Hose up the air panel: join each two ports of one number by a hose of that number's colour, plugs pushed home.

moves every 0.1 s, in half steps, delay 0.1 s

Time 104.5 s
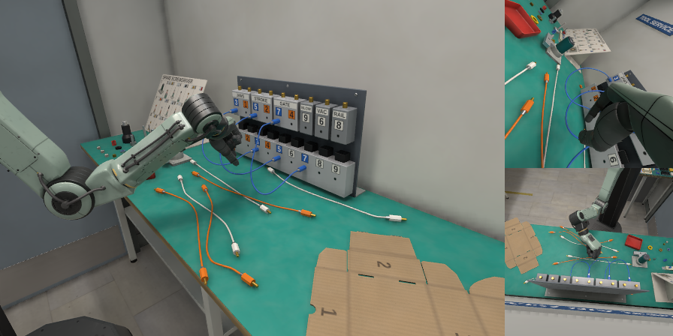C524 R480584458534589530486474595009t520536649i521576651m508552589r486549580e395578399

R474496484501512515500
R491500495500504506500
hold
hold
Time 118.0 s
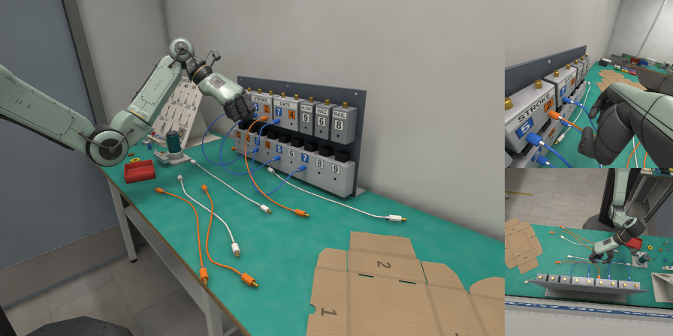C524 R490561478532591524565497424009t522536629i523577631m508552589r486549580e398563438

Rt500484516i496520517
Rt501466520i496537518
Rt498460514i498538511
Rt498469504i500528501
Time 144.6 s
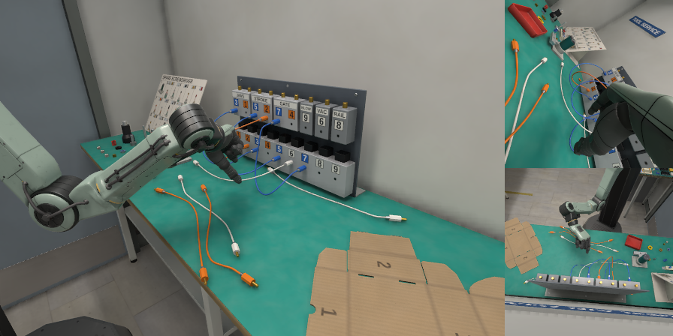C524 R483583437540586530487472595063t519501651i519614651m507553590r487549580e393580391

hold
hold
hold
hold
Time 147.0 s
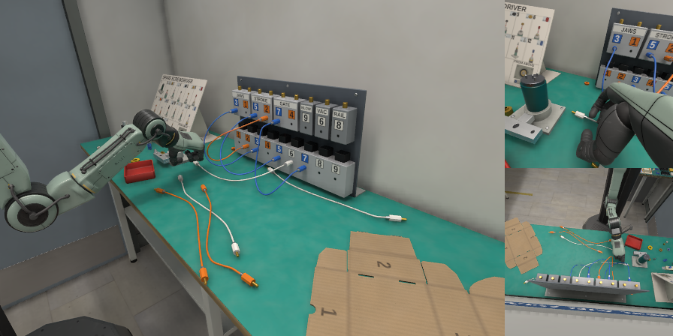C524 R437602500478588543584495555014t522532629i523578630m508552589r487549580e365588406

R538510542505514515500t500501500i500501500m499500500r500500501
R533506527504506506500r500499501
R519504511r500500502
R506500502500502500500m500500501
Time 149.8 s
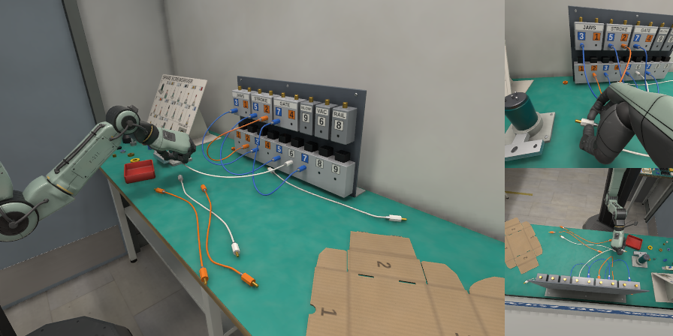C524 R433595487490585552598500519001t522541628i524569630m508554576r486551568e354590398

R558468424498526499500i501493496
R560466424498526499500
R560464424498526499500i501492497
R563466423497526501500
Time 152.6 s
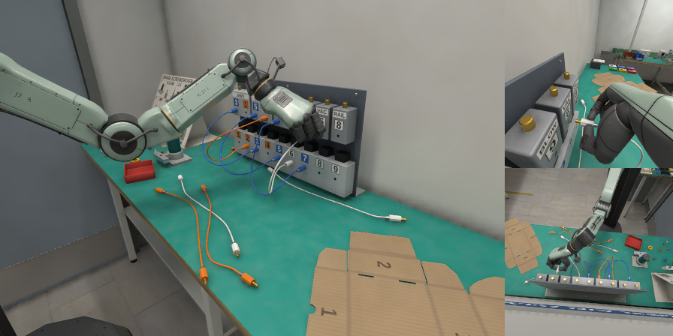C524 R537566443543587526552500415001t522541628i524569631m508554576r486552567e420553421

Rt501507497i501494496
Rt501505498i501496497m500501499
Rt501504499i501497498m500501500
Rt501504498i501496498m500500501r500500501
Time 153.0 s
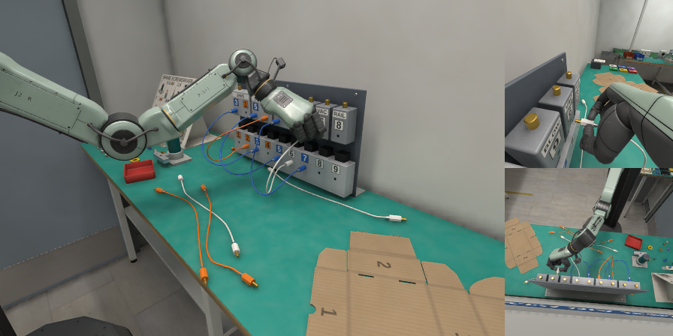C524 R537567443543586526552500415001t522541628i524569631m508554576r486552567e420553422

R503500503t501506497i501494497
R506500507500502500500
R507500509m500500499
R506500507i501493497r500500499
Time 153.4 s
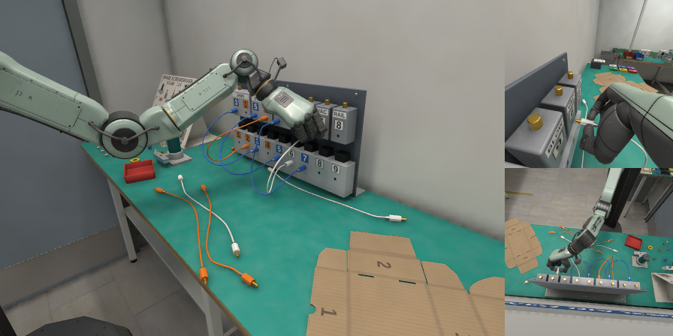C524 R538567444543586526552500414001t522541628i524569631m508554577r486552568e420552422

R505500504
R505500504t500507498
R505500504
R505500504t501508497
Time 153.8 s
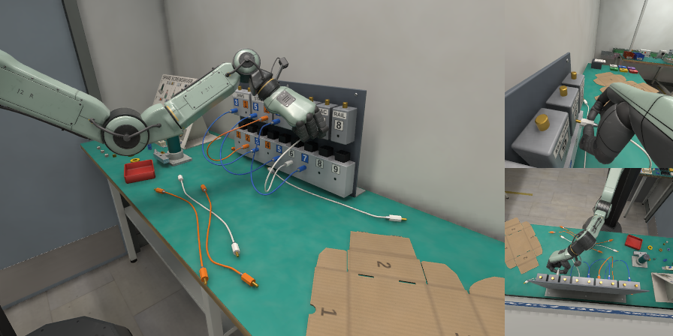C524 R539567445543586526552500414001t522541629i524569631m508554576r486552567e421550423

R504500506t502509496i502491495
R505500508t502510495i502490495
R508500512t502512494i502488493
R512500515t503514493i503486492
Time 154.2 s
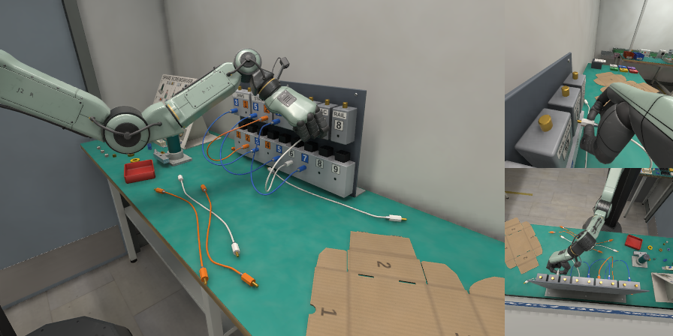C524 R540567446543586526551500414001t521542628i524569630m508554576r486552567e422549423

R512500513t503516492i503485491
R513500516t504518491i504483490
R515500516t505519490i501481488
R513500518
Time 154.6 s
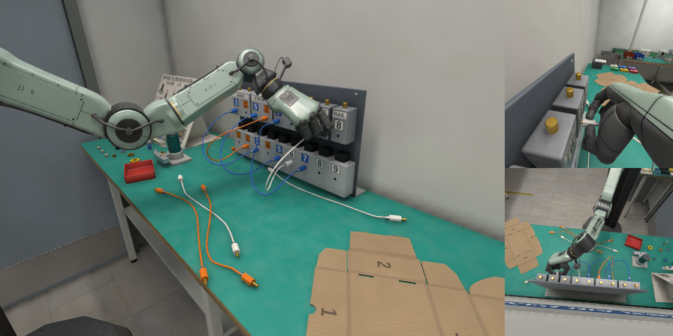C524 R541567447543587526551500414000t519543628i524569631m508554576r486552567e423547425

R512500515
R512500513t506519490
hold
hold
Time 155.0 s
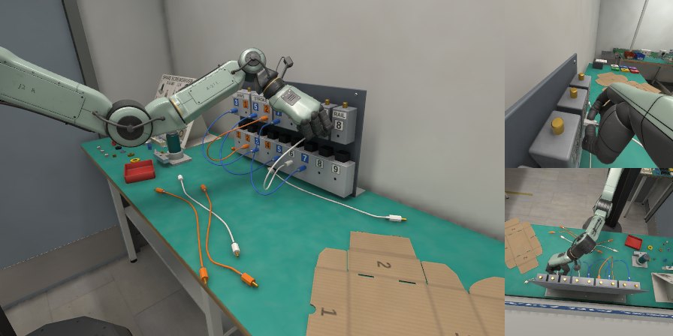C524 R542567448543586526551500414000t519543628i525569631m508554576r486552567e424546425

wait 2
R508500514
R507500511
R504500506
R502500501
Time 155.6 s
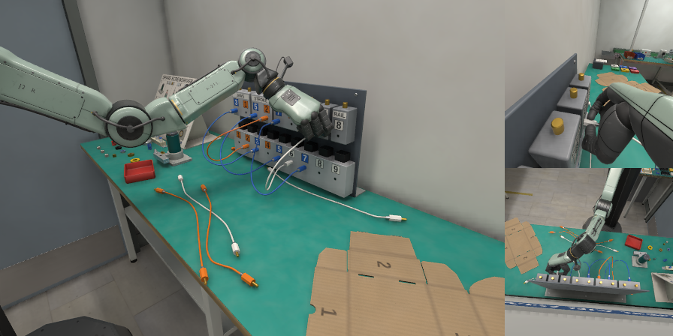C524 R542567448543586526551500414000t519543628i525569631m508554576r486552567e424546425

R496500499
R495500496t504513494i502487493
Rt500503499i500497499
R496498499t499500500i499500500
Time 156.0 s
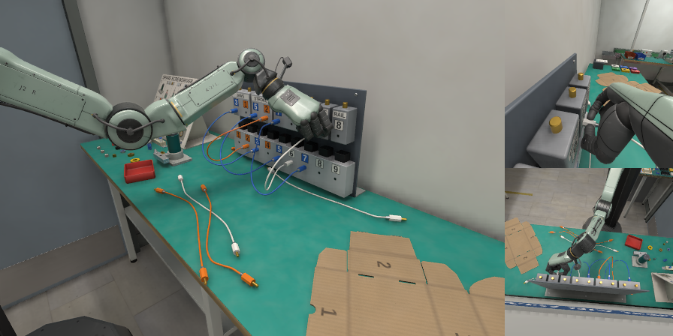C524 R542567448543586526552500414000t520542628i526569631m508554576r486552567e423547424

Rt498499500i499501500
Rt499499499i500501499
Rt499499499i500501499
Rt499496499i500504499
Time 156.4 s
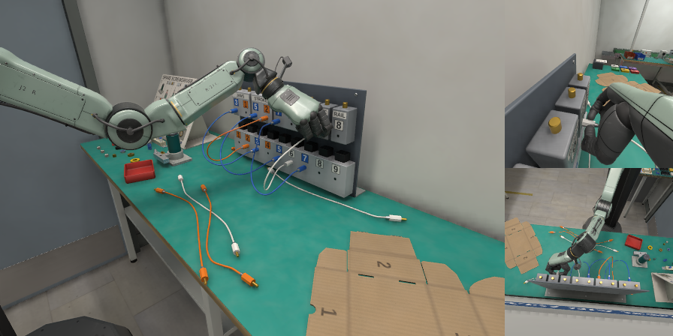C524 R541567447543586526552500414003t519541628i525571631m508554576r486552567e423547424

Rt501493501i499507499m500499505r500498504
Rt502495501i499506500m500499507r500497507
Rt503498501i499502500m500501508r500497508
R499496497m500500507r500498507
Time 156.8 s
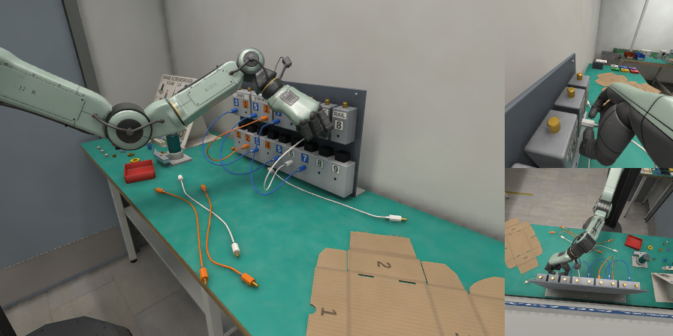C524 R541567447543586526552500414011t521535629i524578630m508553582r486549573e423547424

R489484489m500500506r500500506
R475474480500498500500m500499505r500500504
R459474468500492500500
R448480457500486500500t501499500i500501500r500500501
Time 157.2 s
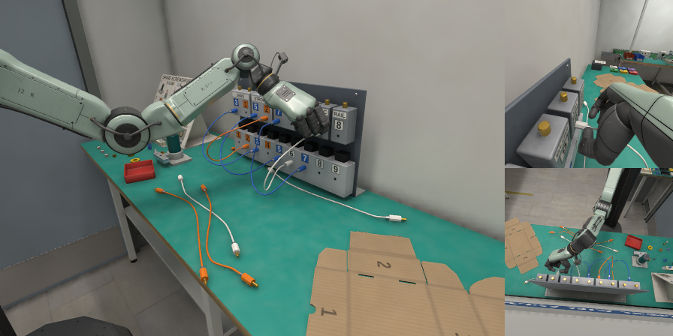C524 R536562443543586527554500416010t522536629i524577630m508553589r486548579e420552422

R442490449500480500500t501497500i500503500m500500501
R437500445501474503500
R432506441501470503500t500498500
R428504437500466500500
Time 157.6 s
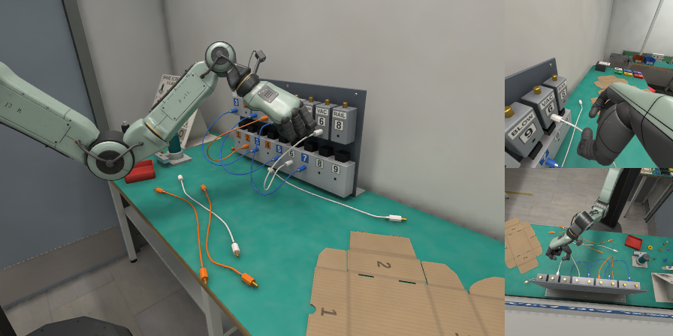C524 R524561433538586533566500425014t522533629i524579630m508553589r486548580e414562414

R420504434500464500500
R417508437502464501500
R415516453502462501500
R413530487502462501500
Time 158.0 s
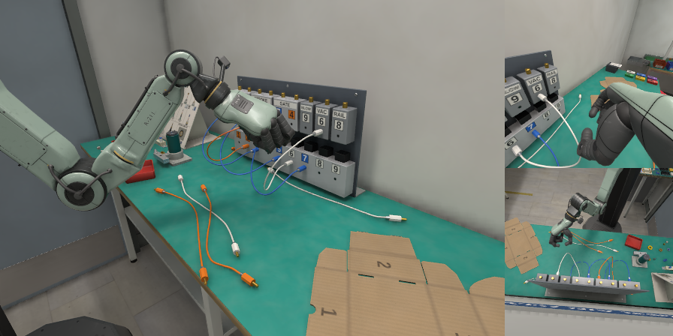C524 R506562420529586542583500445014t522533629i524580630m508553589r486548580e402573401

R416542520502462501500
R426550545501462503500
R433554558501464503500
R438556564502464501500
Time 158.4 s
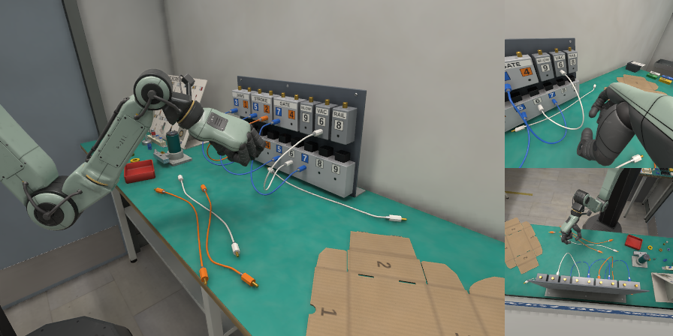C524 R488571426515586549595500470014t522533629i524580630m508553589r486548580e388582395

R438554564502462501500
R438554564502462501500
R438554564502464501500
R440556563502464501500
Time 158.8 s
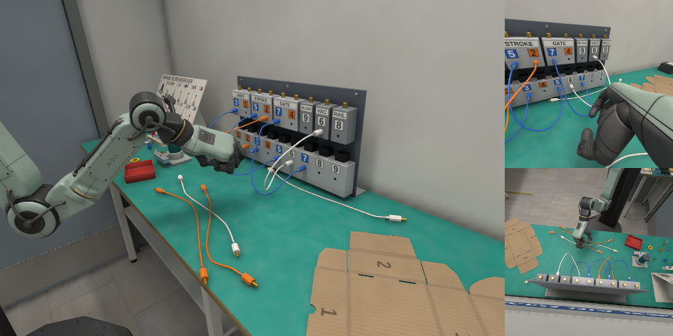C524 R472585442500586552600500501014t522533629i524580630m508553589r486548580e372587395

R442560559502464501500
R450564549502466501500
R458564538503472499500
R473554522502482501500
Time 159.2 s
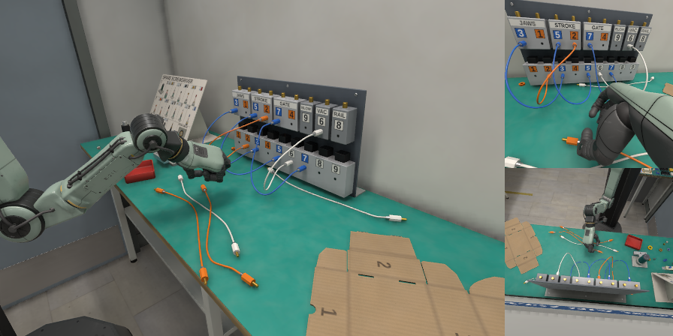C524 R460599453487585550597500525014t522533629i524580630m508553589r486548580e363589395

R486538510502492501500
R495518502
hold
hold
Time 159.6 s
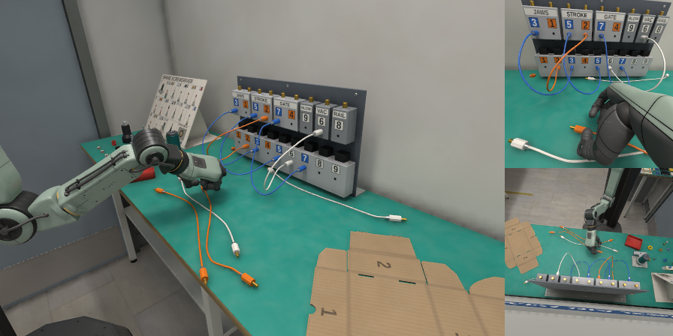C524 R458604454485585551596500529014t522533629i524580630m508553589r486548580e361589394

hold
R497510507500502500500
R494524515500504500500t500504500i500496500
R492532516t500505500i500495500
R493534514500504500500
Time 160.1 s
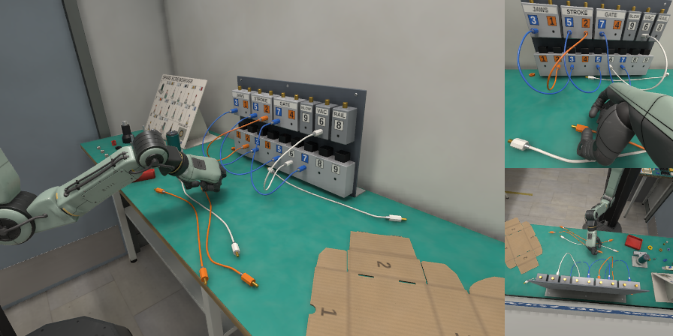C524 R457606456486585551596500528013t522533629i524579630m508553589r486548580e359590394

R497528509i500497500
R499518504
R500510500t500501500
Rt500498500i500499500
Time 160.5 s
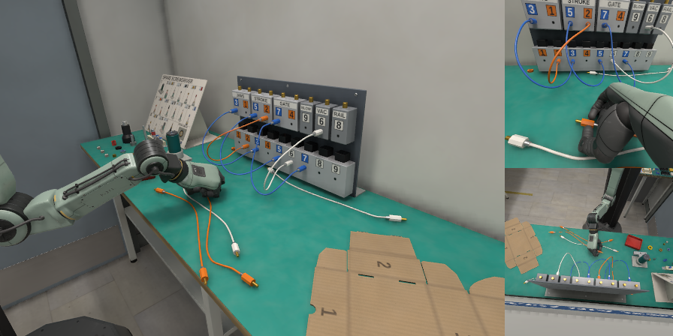C524 R456612458487585551597500526006t523538628i524574631m508553589r486548580e357590394

Rt500501499i501496498m500500498r500500498
Rt500504498i501493497m500500496r500500496
Rt500506498i501492497
Rt500506498i501494498m500500496r500500496
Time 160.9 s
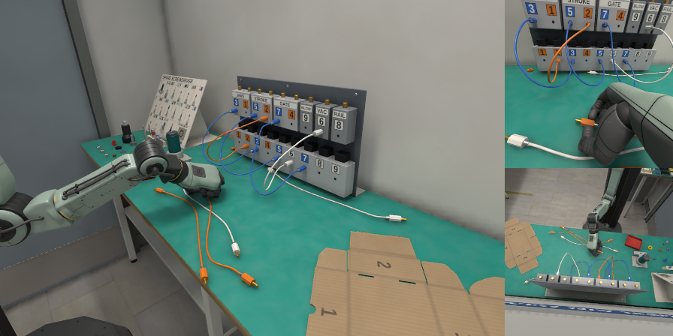C524 R457612458487585551597499526004t523539627i524571629m508553588r486549578e357590394

R498502499t500506498i501495498m500500496r500500497
R498500499i501495498m500500496r500500497
R500486500t500506498i501494498m500500496r500501497
R501466498501504503500t500505499i500495499m500500496r500501497
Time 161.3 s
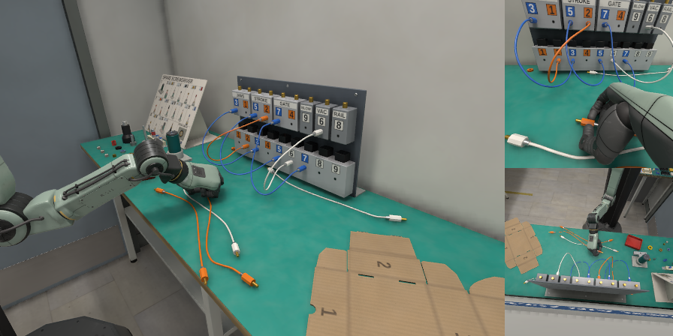C524 R456612458486585551597500526001t523541627i525569629m508553582r486549573e357590394

R505440493501512503500t500503500i500497500r500501497
R509420486499522502500t500502499m500500497r500501497
R517414477499530502500t501503499m500501497r500501497
R525416467500534504500t501504498i501496498
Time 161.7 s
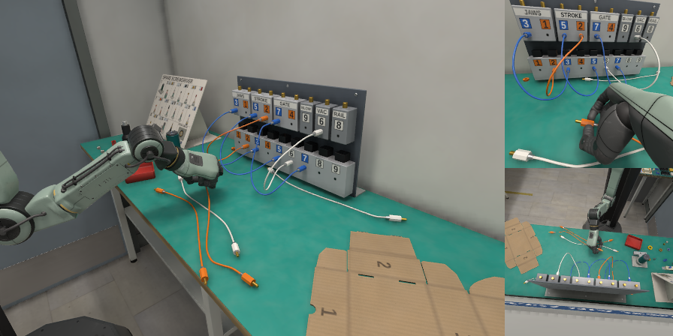C524 R458600456490585552599501517002t522540628i524569630m508553578r486550570e359590395

R532422459500534504500t501505498i501495498r500501498
R536426454499534504500t500506497i501494497
R537428452499534504500t500507497
R539428453500534504500
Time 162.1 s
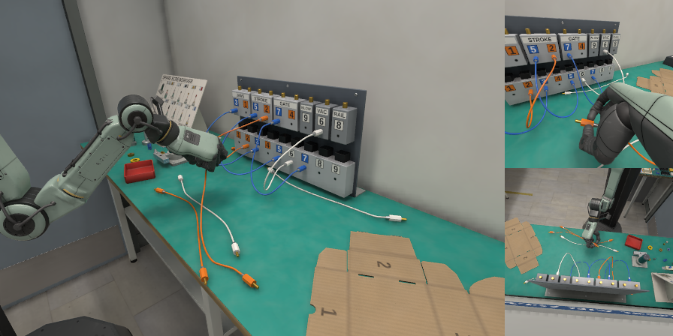C524 R466581446504584553599504487002t522540628i524569630m508554576r486551567e370588397

R544428457500536506500t501508497i501493497
R552430464498536506500
R565440486499534504500
R576454509499534504500
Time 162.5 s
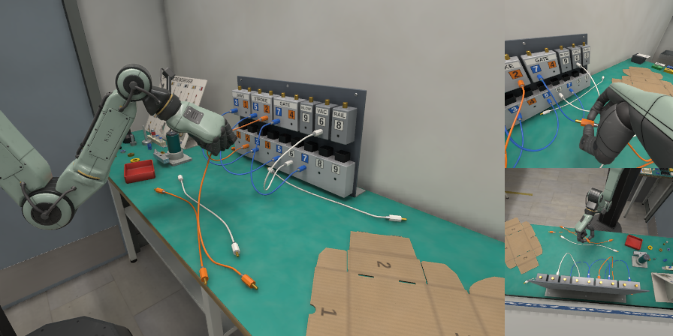C524 R475567438513584552593507464001t522541628i524569630m508554576r486551567e383584401

R579470534499536504500
R577486550499536504500
R574496560499536504500
R572502563499536502500
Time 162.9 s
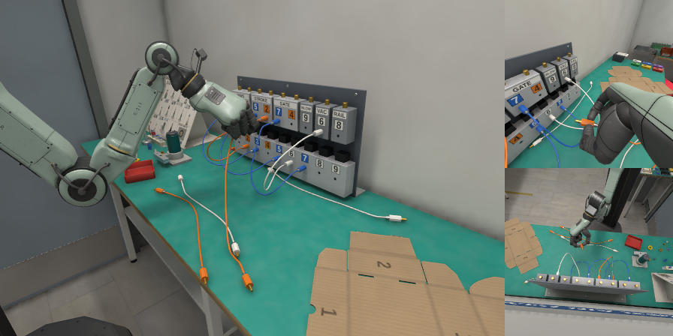C524 R492560443523585547580510441001t522541628i524569630m508554576r486551567e398574411

R572510565497534501500
R569516562499532502500
R564524558499530502500
R558532551499526502500
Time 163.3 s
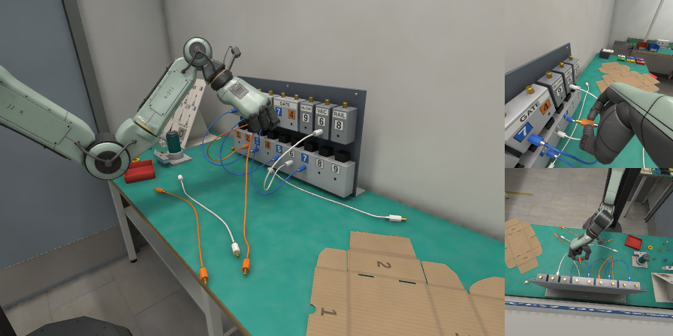C524 R508562456532586539562512423001t522541628i524569630m508554576r486551567e407564423

R545526538500516500500
R531514526
R516504514
hold
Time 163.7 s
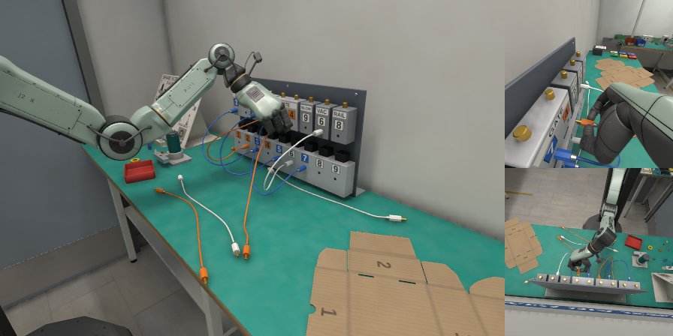C524 R519567465536587535552512415001t522541628i524569630m508554576r486551567e413555431

Rt501506498i501495498
R500502500t501503499i501497499
Rr500500501
Rm500500501
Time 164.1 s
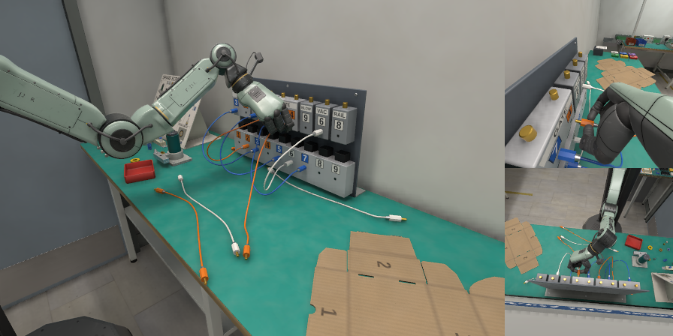C524 R519567465536586535552512415002t522541629i525569631m508554576r486551567e413555430

Ri500496498
Rt500504498r500500501
R503500503496504505500t501506497i501494497
R506498507495506509500r500500499
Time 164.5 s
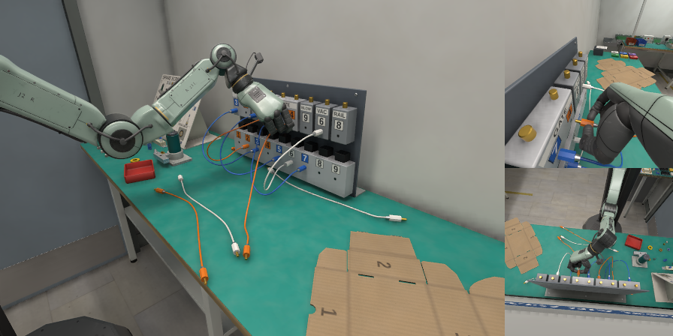C524 R519567465536586535552512415002t523540629i524569631m508554577r486551568e413555430

R507496509495506507500t500507497i501493497m500500499r500500499
R504498506
R504498506
R505500504i501494497
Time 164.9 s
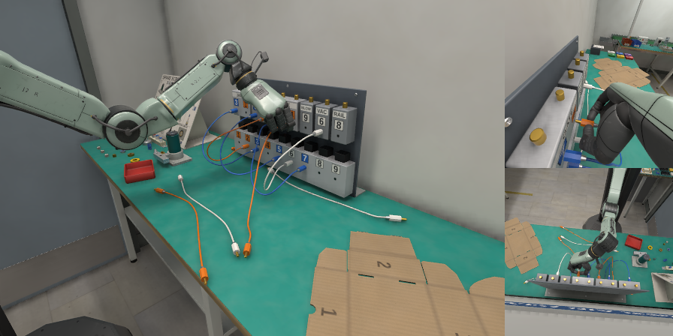C524 R520567467534589531548512413001t522541628i524568631m508554576r486551568e416550433

R505500504t501507498
R504500506
R504498506t502509496i502491495
R505500508t502511494i502489494
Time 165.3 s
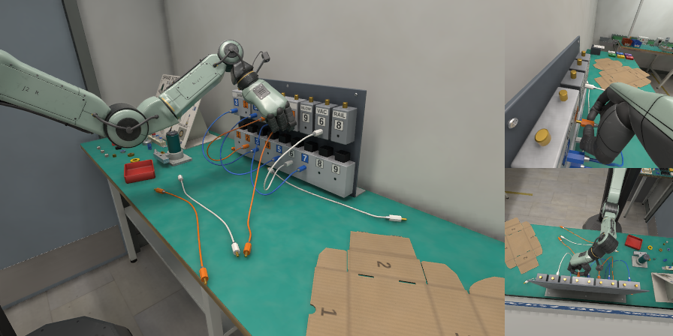C524 R521567468534589531548512413001t522541629i524569631m508554576r486551568e417549434

R507500511t503514493i503487493
R510500512t503515492i503486492
R512500513t503517491i503484490
R514500514t503519491i502482489
